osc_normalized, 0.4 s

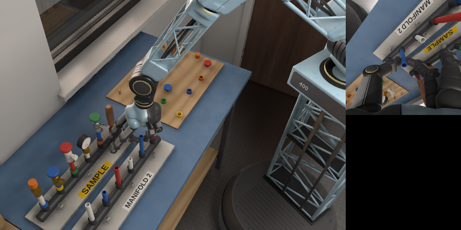R 649 -302 159, 8 -3 -100, 94 -34 8, 8, tips 0 -16 174, 30 101 174, 0 15 177, -30 97 175. Base. Camera 1025 362 1154, -40 -52 -75, -81 59 2

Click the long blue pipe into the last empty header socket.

[0.001, 0.001, 0.076, 0.000, 0.000, 0.000, 1.00, 0.000, 0.000, 0.000, 0.000, 0.000, 0.000, 0.000, 0.000, 0.000, 0.000, 0.000, 0.000, 0.000, 0.000, 0.000]
